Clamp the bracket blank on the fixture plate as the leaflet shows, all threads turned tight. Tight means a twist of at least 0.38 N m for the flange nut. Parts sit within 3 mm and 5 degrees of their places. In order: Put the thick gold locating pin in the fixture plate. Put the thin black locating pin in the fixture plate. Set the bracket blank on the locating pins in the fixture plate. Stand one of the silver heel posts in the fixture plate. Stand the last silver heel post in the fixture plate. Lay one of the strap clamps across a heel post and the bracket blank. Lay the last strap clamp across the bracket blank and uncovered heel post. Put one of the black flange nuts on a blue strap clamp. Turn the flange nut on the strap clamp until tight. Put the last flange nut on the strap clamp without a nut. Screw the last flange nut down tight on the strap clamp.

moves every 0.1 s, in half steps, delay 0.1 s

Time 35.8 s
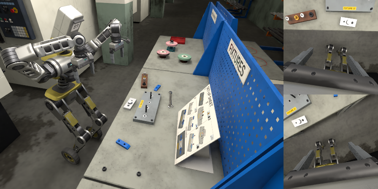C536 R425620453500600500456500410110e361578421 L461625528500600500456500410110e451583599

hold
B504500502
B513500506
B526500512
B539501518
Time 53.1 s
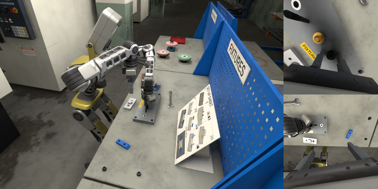C536 R491625439500600500504500400106e437585393 L516690475500600500551500414041e517613544

R488566595500436500492e552492527 L494440601
R486574604500430500500e566494536 L494458625
R486578604500430500493e574498545 L495470632
R487582601500432500500e582504552 L494480635
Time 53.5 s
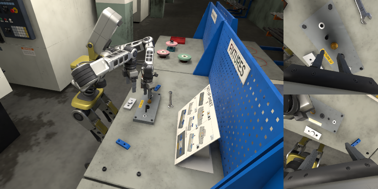C536 R488638458500600500546500411091e447584398 L515677493500600499551499414041e517604564

R489588597500434500495e585510559 L492486636
R489596587502440499500e586520564 L492488636
R489602577503448500497e582530566 L492492636
R493610562503458500500e576540564 L492494636
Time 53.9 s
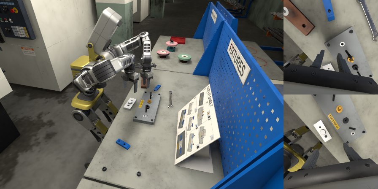C536 R485660480500600500585500447076e470587414 L514673525500600499551499414041e505605600

R496616545500470500500e567548558 L494496638
R497602527502482499500e549546544 L494500638
R498580511502492499500 L493510631
R501548502 L494526598
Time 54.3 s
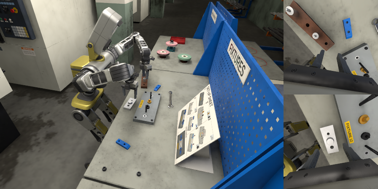C536 R484680488500600500593500464076e479595423 L512672551500600499551499414041e488614619

R502522499 L497540564
R502506499 L499534533
L499518513
L500508500
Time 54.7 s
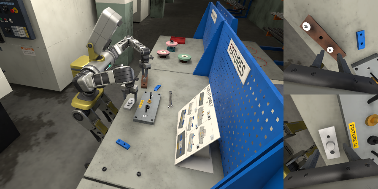C536 R484687489500600500594500465076e482598425 L512679566500600499551500414041e475623628

hold
L500500500
hold
R500504500
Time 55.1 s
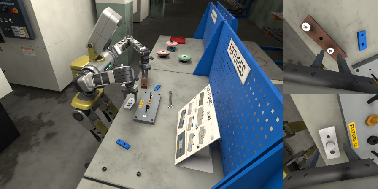C536 R484687489500600500594500465076e482598425 L511680566500600500551500414041e475624628

R501522502
R501542504
R500546503
R500540500
